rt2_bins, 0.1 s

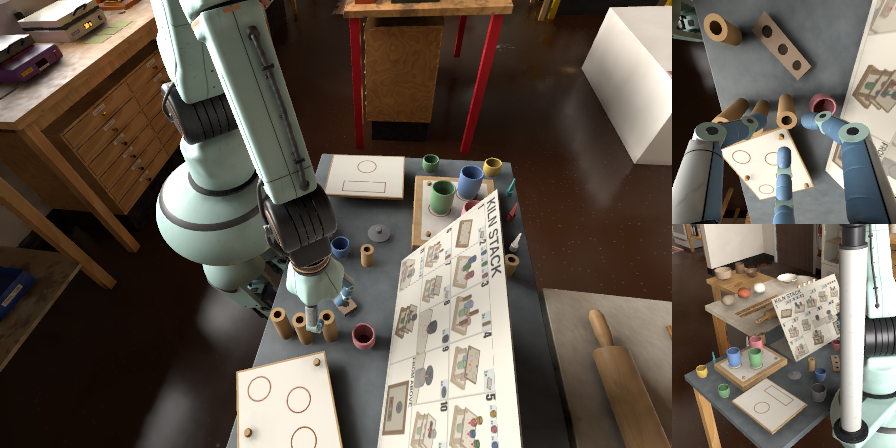R 260 -278 129, 0 1 -100, 86 -51 -1, 46, tips 0 -31 147, 27 16 147, -27 16 146. Base. Camera 386 -554 705, -18 62 -76, 98 18 -9

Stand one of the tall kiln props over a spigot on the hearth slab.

0 128 128 128 128 128 128 173 128 128 128 128 128 128 128 128 128 128 128 128
